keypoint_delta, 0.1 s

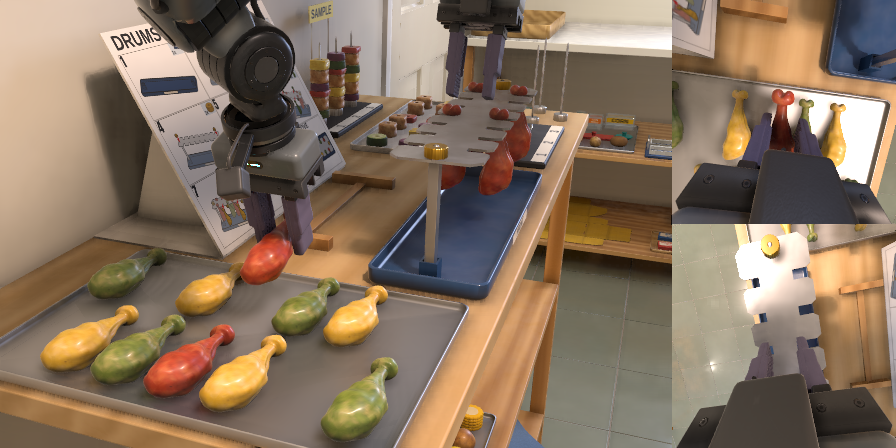R 163 195 961, -12 94 -32, -93 0 37, 33. L -53 314 779, 13 94 30, 91 1 -41, 31. Base. Camera 397, 0 36 93, 100 0 0

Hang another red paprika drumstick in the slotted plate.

R468497470500500500500500500 L502500473516470558524468554 B500500500
